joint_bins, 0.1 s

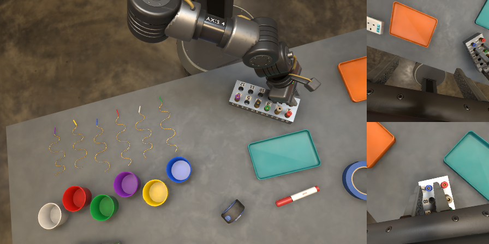R joints 91 15 -110 81 -42 -6 108, 651 -36 103, 33 37 -87, 74 -67 0, 23. L joints 119 12 -124 73 -72 35 148, 617 183 289, 0 0 -100, 0 -100 0, 110. Torso joints 769. Camera 800 -336 865, -26 -4 -96, 35 93 -13

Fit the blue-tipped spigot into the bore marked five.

128 127 128 127 128 128 128 52 128 128 128 128 128 128 128 255 128
